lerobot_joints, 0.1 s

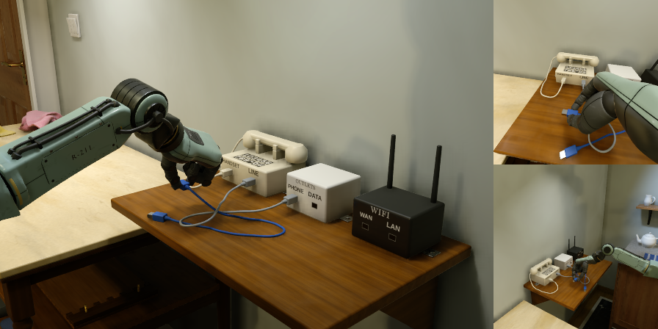R joints 3 -3 110 15 -62 24, 591 69 66, 16 48 -86, 95 -32 0, 2, tips 20 41 148, 22 71 149, 8 54 76, -14 52 67. Torso joints 786. Camera -55 -674 424, 71 63 -32, 66 -75 -1
{"j1.pos": 3.0, "j2.pos": -3.2, "j3.pos": 109.9, "j4.pos": 15.0, "j5.pos": -62.4, "j6.pos": 24.1, "grip.pos": 2, "thumb_x.pos": 20.2, "thumb_y.pos": 40.8, "thumb_z.pos": 147.8, "index_x.pos": 21.7, "index_y.pos": 70.8, "index_z.pos": 149.3, "middle_x.pos": 8.5, "middle_y.pos": 53.9, "middle_z.pos": 75.7, "ring_x.pos": -13.6, "ring_y.pos": 51.9, "ring_z.pos": 67.4, "t1.pos": 785.5}

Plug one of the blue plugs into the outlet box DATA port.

{"j1.pos": 1.9, "j2.pos": -4.8, "j3.pos": 111.7, "j4.pos": 6.2, "j5.pos": -60.4, "j6.pos": 35.3, "grip.pos": 0, "thumb_x.pos": 21.2, "thumb_y.pos": 55.8, "thumb_z.pos": 142.8, "index_x.pos": 23.5, "index_y.pos": 57.0, "index_z.pos": 144.3, "middle_x.pos": 8.4, "middle_y.pos": 53.9, "middle_z.pos": 75.6, "ring_x.pos": -13.6, "ring_y.pos": 52.0, "ring_z.pos": 67.4, "t1.pos": 785.5}
